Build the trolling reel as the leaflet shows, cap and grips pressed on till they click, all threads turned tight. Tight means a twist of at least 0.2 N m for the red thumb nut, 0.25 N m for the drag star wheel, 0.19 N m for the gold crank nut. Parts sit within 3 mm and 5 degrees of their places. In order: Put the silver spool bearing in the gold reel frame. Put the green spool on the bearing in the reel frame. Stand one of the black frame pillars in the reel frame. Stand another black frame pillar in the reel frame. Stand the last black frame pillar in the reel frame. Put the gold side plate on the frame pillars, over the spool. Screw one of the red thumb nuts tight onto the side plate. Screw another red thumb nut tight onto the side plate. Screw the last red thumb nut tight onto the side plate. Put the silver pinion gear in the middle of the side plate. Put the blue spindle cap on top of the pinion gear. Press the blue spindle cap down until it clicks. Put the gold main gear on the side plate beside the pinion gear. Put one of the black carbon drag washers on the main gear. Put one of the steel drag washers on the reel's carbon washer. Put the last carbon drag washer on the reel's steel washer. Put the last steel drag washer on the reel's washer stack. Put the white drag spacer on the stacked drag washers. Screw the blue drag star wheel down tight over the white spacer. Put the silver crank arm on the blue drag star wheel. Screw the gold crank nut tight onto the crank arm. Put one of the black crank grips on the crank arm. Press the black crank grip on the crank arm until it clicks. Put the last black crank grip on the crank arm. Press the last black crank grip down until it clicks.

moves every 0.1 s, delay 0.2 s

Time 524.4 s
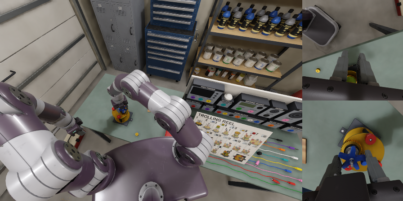C557 R451686349500600499410500456053e488579317 L399670304500600500434500575022e423551279

R501499500500547500500
R501499500500557500500
R501499500500558500500
R501499500500558500500
R502499500500558501500
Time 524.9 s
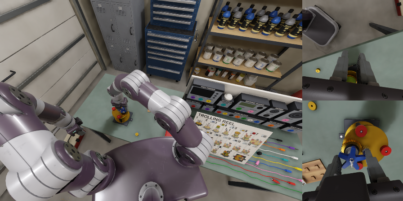C557 R451686350500600500403500523053e488579317 L399670304500600500434500575022e423551279

R502499500500558501500
R502499500500558501500
R502499500500558501500
R502499499500559501500
R502499499500559501500
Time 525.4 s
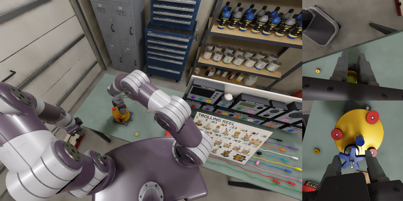C557 R451686350501600500474500597053e489580317 L399670304500600500434500575022e423551279

R502499499500558501500
R502499499500558501500
R502499499500558502500
R502499498500558502500
R502499498500558501500
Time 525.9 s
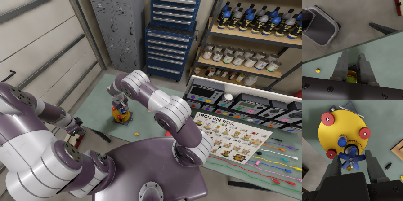C557 R452686350501600500574499567053e489580317 L399670304500600500434500575022e423551279

R501499498500558501500
R501499498500558501500
R501499498500559501500
R501499498500559501500
R501499498500558502500
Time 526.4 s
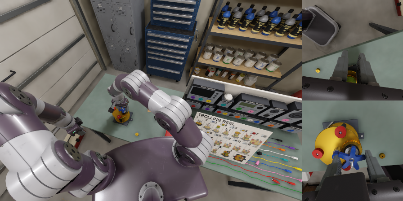C557 R452686349501600499594499466053e489579317 L399670304500600500434500575022e424551279

R500499499500558502500
R500499499500558501500
R500499499501558501500
R500499499501558501500
R500499499501554501500
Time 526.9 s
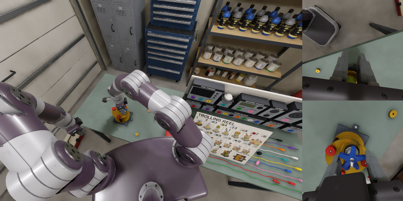C557 R452686349501600499513499401053e489579317 L400670304500600500434500575022e424551279

R501499499501534501500
R501499499501513501500
hold
hold
R501499499501499501513
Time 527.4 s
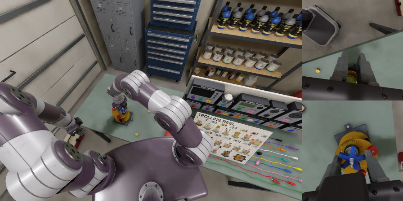C557 R451686349500600499452500412053e489579317 L399670304500600500434500575022e424551279

hold
hold
R501499499500500500500
R501499500500496500500
R502499501500477500500
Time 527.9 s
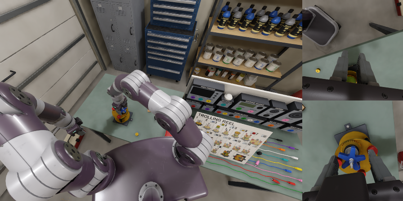C557 R451686349499600500452500412066e489579317 L399670304500600500434500575022e423551279

R502499501500456500500
R502499500501446500500
R502499500501444500500
R502499499500444499500
R501499499500444499500
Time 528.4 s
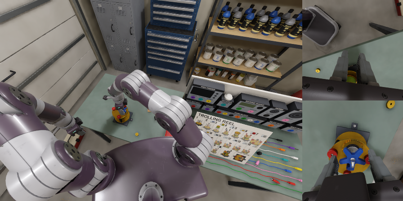C557 R451686349499600500515500401066e489579317 L399670304500600500434500575022e423551279

R501499499500444500500
R501499499500444500500
R502499499501444500500
R502499499501444500500
R501499499500444500500
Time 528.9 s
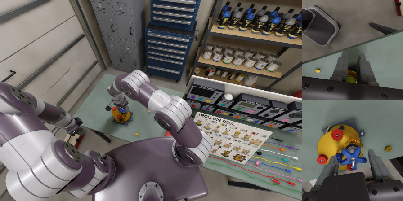C557 R451686349500600500593500464066e489580317 L399670304500600500434500575022e423551279

R501499500500444500500
R501499500500444499500
R501499499501444499500
R501499499501444500500
R502499499500445500500
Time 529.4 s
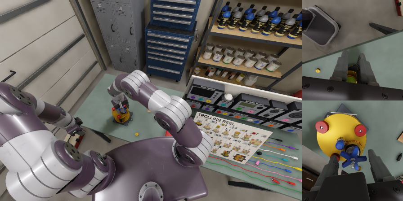C557 R451686350501600500578500563066e489580317 L399670304500600500434500575022e423551279

R502499501500445500500
R501499502501448500500
R501500501501467500500
R501500499500488500500
R501499499
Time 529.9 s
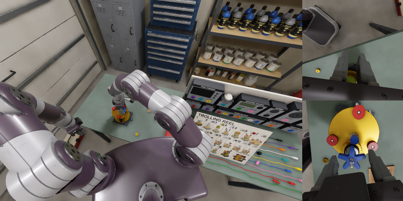C557 R451686350500600500491500600066e489580317 L399670304500600500434500575022e423551279

hold
R501499499500500500476
hold
hold
hold
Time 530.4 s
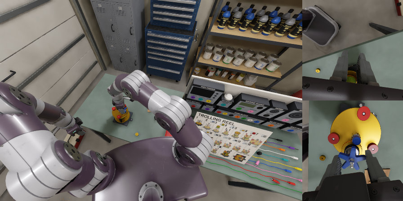C557 R451686350500600500486500599053e489580317 L399670304500600500434500575022e423551279

R501499500500504500500
R502499499500524500500
R502499499500546500500
R502499499500556500500
R502499499500558500500
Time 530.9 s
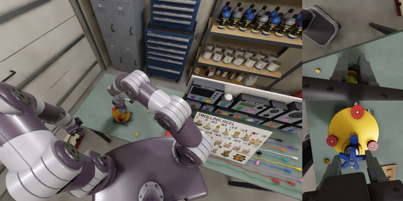C557 R451686350500600500511500599053e489580317 L399670304500600500434500575022e423551279

R502499498500558501500
R502499498500558501500
R502499498500558501500
R502499498499558501500
R501499498499558501500
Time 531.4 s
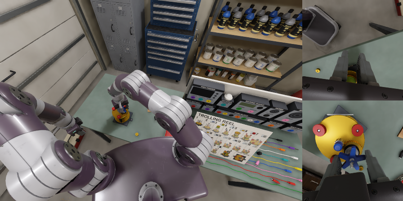C557 R452686350501600500593499537053e489580317 L399670304500600500434500575022e423551279

R501499498500558501500
R501499498500558502500
R501499498500554502500
R501499498500534502500
R501499499500513501500
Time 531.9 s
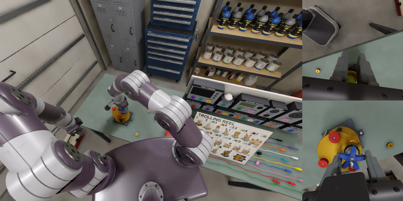C557 R452686349501600500577499436053e489580317 L400670304500600500434500575022e424551279

hold
hold
R501499499500515501500
R501499498500526501500
R501499499500520501500
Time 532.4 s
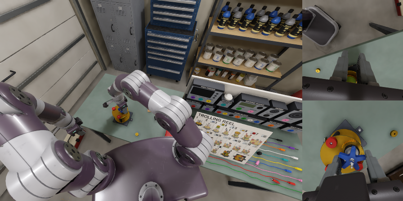C557 R452686349501600499561499421053e489580317 L399670304500600500434500575022e424551279

hold
hold
R501499499500502501513
hold
hold
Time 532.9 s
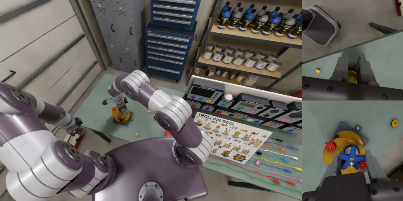C557 R452686349500600499543499410053e489580317 L399670304500600500434500575022e424551279

hold
R502497499
R504485500500499500500
R510475503500497500493
R529482510501489500500
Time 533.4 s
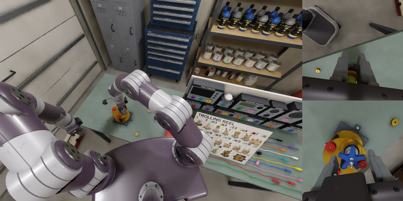C557 R452686349500600499542500409066e489579317 L399670304500600500434500575022e423551279

R549497518501481499495
R558511523500477499500
R559519524500477499496
R558523523500477499500
R557525522500477499495
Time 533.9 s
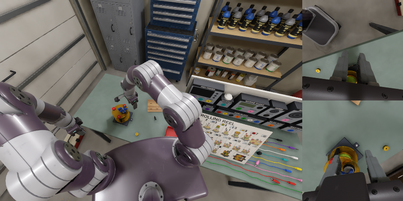C557 R472683357499600500566500425049e499572321 L399670304500600500434500575022e423551279

R558525521501477499500
R558525522501477500496
R558525522501477499500
R558525522501477499496
R558525522501477499500
